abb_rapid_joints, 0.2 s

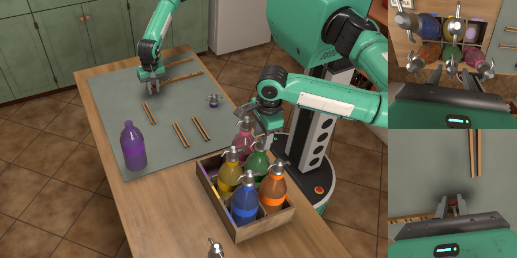R joints 78 40 -96 88 -98 76 -39, 631 -232 33, -2 0 -100, 100 -3 -2, 24. L joints 104 72 -95 114 -83 95 35, 502 393 265, 1 0 -100, -12 -99 0, 50. Torso joints 706. Base. Camera 979 984 1055, -28 -64 -71, -91 42 -2
T_ROB_R: MoveAbsJ [77.5,40.0,-95.7,87.6,-98.5,76.2,-39.4], vmax, fine, tool0;
T_ROB_R: g_MoveTo 24.4;
T_ROB_L: MoveAbsJ [103.6,72.0,-95.1,113.9,-83.2,94.9,35.4], vmax, fine, tool0;
T_ROB_L: g_MoveTo 49.6;
Set_torso [706.3];
Set_base [0.0,0.0,0.0];

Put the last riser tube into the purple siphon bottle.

T_ROB_R: MoveAbsJ [79.5,40.6,-94.7,89.2,-97.5,78.2,-38.8], vmax, fine, tool0;
T_ROB_R: g_MoveTo 0.2;
T_ROB_L: MoveAbsJ [105.5,69.1,-92.7,115.0,-80.2,97.8,40.2], vmax, fine, tool0;
Set_base [0.1,0.0,0.0];
